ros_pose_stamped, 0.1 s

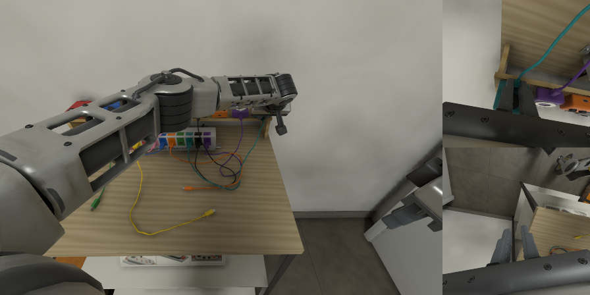R 392 -167 194, 11 14 -98, -78 63 0, 19. L 702 147 128, 56 28 -78, -43 90 1, 11. Base. Head 25 42. Camera 116 35 504, 67 31 -67, 42 -91 0
right_pose: {position: {x: 0.3921, y: -0.1670, z: 0.1938}, orientation: {x: -0.430, y: 0.898, z: 0.039, w: 0.080}}
right_gripper: {position: 0.0188}
left_pose: {position: {x: 0.7018, y: 0.1469, z: 0.1277}, orientation: {x: -0.207, y: 0.920, z: 0.077, w: 0.324}}
left_gripper: {position: 0.0110}
base: {forward: 0.0000, left: 0.0000, turn_left: 0.000}
head: {pan: 0.435, tilt: 0.734}

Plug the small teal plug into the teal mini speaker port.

left_pose: {position: {x: 0.7073, y: 0.1496, z: 0.1277}, orientation: {x: -0.207, y: 0.920, z: 0.077, w: 0.325}}
left_gripper: {position: 0.0000}
